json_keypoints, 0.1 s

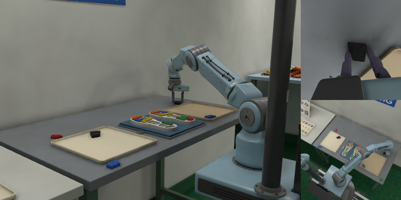R 664 -328 19, 0 0 -100, -81 -59 0, 36. Base. Camera -365 1087 382, 63 -75 -20, -76 -65 0
{"arm": {"points": [663.3, -327.5, 139.4, 686.2, -311.3, 19.4, 640.9, -344.3, 19.4]}, "base": [0.0, 0.0, 0.000]}

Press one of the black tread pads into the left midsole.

{"arm": {"points": [662.7, -327.9, 138.6, 682.3, -314.2, 18.6, 643.5, -342.4, 18.6]}}
